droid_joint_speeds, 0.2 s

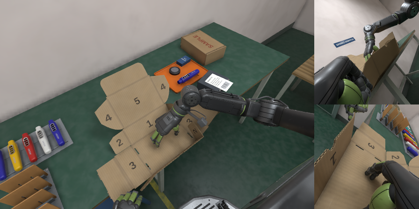R joints 45 18 -56 91 67 -72 -36, 433 31 766, 1 0 -100, 2 100 0, 80, tips 14 -1 125, 24 96 125, 6 93 124, -10 41 64, -21 39 58. L joints -35 16 27 115 112 -66 -92, 283 235 772, 49 -55 -68, -42 53 -74, 0, tips 21 -44 80, 17 -47 124, 7 -43 75, -10 -40 66, -22 -39 60. Torso joints 357. Base. Camera 117 237 1445, 56 -30 -77, -50 -87 -3

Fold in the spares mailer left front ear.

[0.00, 0.00, 0.00, 0.00, 0.00, 0.00, 0.00, 0.13, 0.000, 0.000, 0.000, 0.000, 0.000, 0.000, 0.000, 0.000, 0.000, 0.000, 0.000, 0.000, 0.000, 0.000, 0.000, 0.55, 0.28, -0.38, -0.13, -0.33, 0.18, 0.41, 1.00, 0.000, 0.000, 0.000, 0.000, 0.000, 0.000, 0.000, 0.000, 0.000, 0.000, 0.000, 0.000, 0.000, 0.000, 0.000, 0.000, 0.000, 0.000, 0.00]
